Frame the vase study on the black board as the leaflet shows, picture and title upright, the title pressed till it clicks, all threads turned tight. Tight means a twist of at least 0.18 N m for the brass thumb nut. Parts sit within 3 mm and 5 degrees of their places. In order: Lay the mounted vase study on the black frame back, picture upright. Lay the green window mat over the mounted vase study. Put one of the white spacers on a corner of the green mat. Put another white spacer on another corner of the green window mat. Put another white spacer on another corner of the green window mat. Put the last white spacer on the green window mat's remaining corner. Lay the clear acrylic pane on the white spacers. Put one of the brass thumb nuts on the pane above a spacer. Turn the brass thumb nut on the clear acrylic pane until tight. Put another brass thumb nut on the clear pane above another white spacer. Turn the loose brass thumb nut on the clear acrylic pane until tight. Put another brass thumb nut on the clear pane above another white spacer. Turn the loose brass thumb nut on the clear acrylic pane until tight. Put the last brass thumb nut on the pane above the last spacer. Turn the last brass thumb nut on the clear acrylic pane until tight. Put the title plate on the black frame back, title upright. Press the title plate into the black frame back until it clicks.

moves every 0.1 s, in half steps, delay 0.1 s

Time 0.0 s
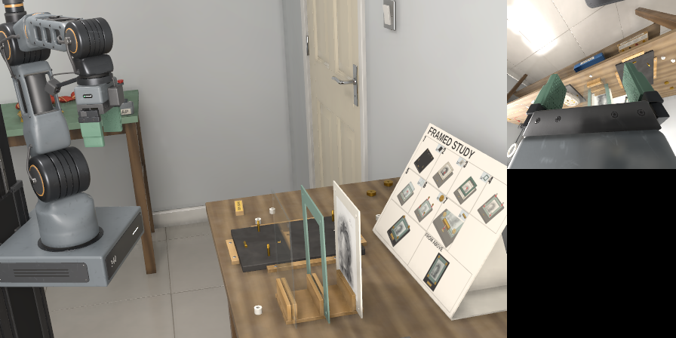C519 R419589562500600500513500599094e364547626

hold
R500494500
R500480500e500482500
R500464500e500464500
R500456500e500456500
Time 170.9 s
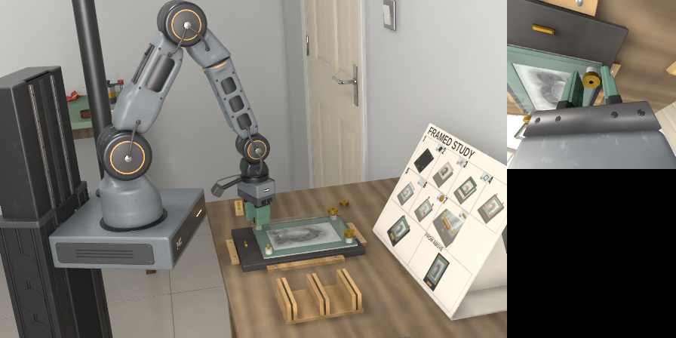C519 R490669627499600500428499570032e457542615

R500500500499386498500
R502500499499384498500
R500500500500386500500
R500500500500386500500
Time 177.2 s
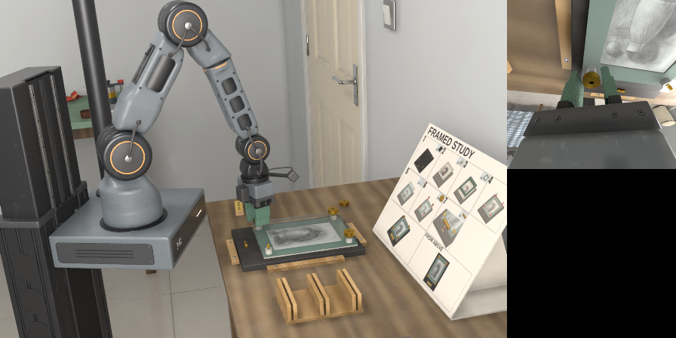C519 R490670627500600500561500420032e457542615

R500498500500388500500
R500500500500386500500
R500500500500386500500
R500500500500384500500
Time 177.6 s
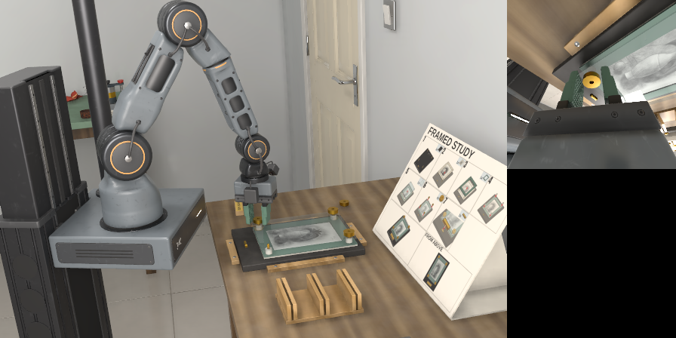C519 R490669627500600500600500504032e457542615

R500500500500386500500
R500500500500388500500
R500500500500386500500
R500500500500384500500
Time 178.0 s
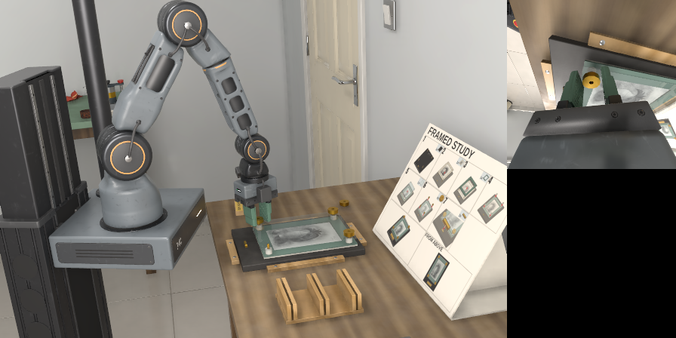C519 R490669627500600500569500572032e457542615

R499500498500386500500
R499500498500386500500
R500500500500386500500
R500500500498386501500
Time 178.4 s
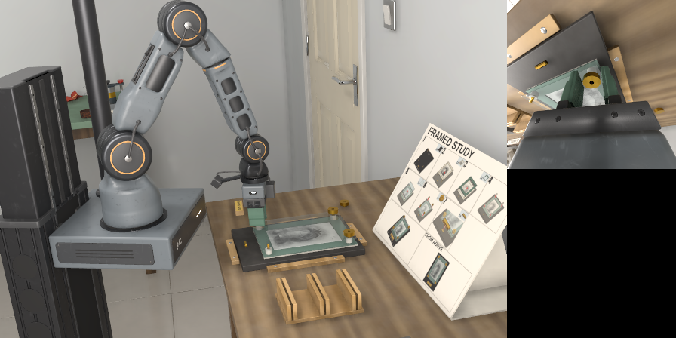C519 R490670627500600500489500599032e457542615

R500500500498386501500
R500500500500386500500
R500500500500386500500
R500500500500388500500
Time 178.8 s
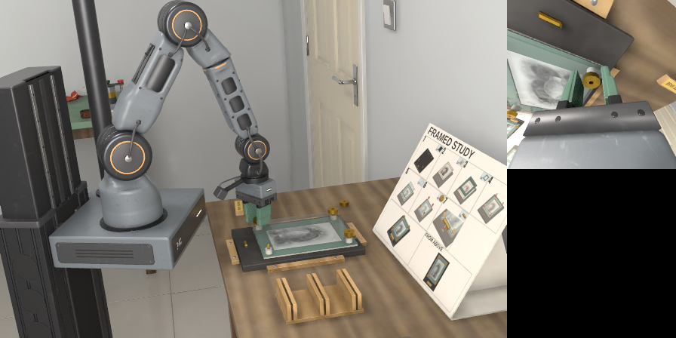C519 R490670627500600500417500555032e457542615

R500500500500386500500
R502500499500386500500
R500500500500384500500
R500500500500386500500
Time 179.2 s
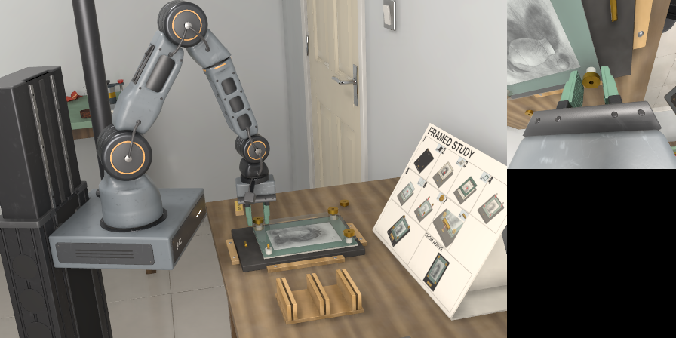C519 R490670627500600500404500472032e457542615

R500500500500386500500
R500500500500386500500
R500500500500386500500
R500498500500412500500
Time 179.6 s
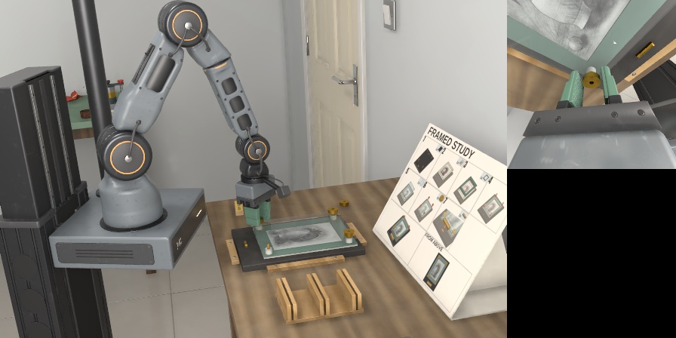C519 R490670627500600500460500409032e457542615

R500498500500458500500
R500500500
hold
hold
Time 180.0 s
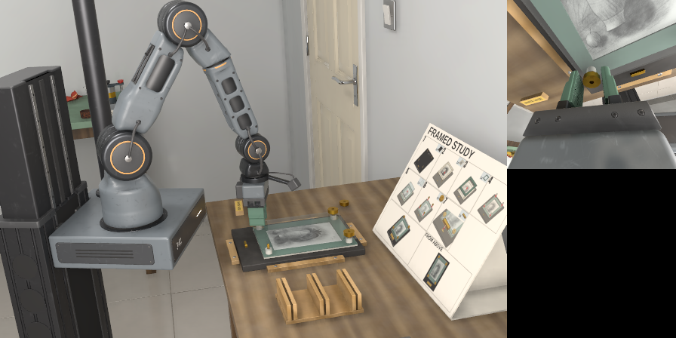C519 R490670627500600500488500401032e457542615

R500500500500500500468
hold
hold
hold
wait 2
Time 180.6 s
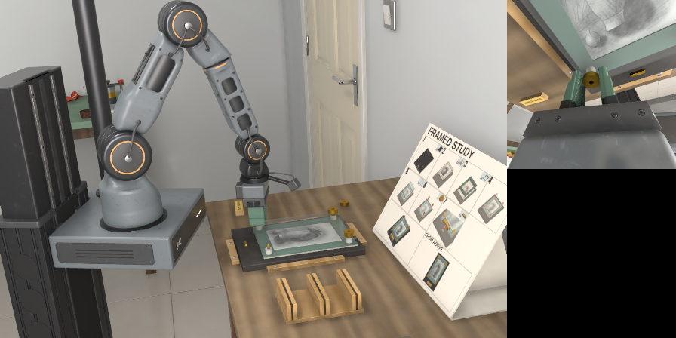C519 R490670627499600500488500401024e457542615

hold
hold
R500500500500526500500
R500500500500572500500
R500500500500604500500
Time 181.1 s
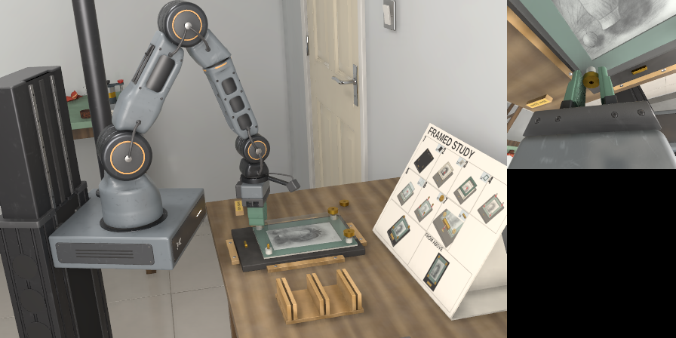C519 R490670627499600500464500407024e457542615

R500500500500614500500
R500500500500614500500
R500500500500614500500
R500500500500614500500
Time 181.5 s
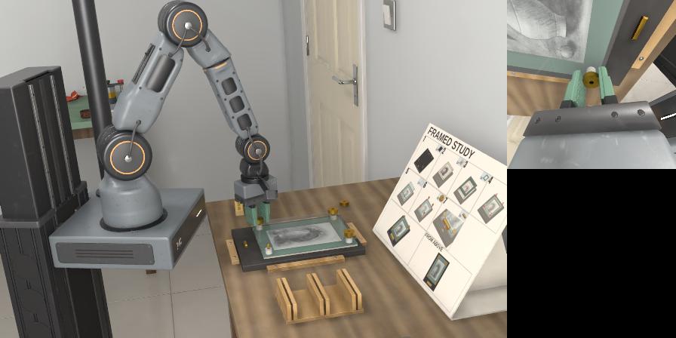C519 R490670627499600500402499478024e457542615

R500500500500614500500
R500500500500614500500
R500500500500614500500
R500500500500614500500
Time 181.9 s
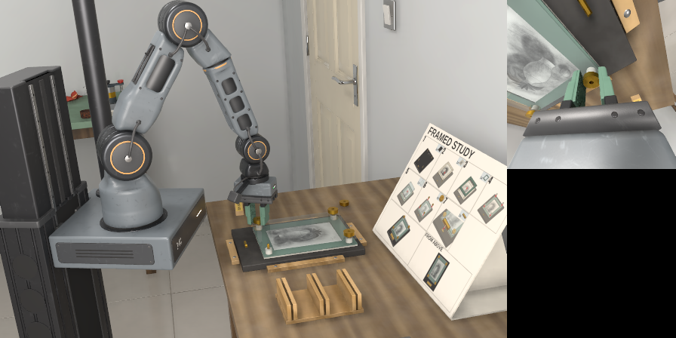C519 R490670627500600500414500551024e457542615

R500500500500614500500
R500500500500614500500
R500500500500614500500
R500500500500614500500
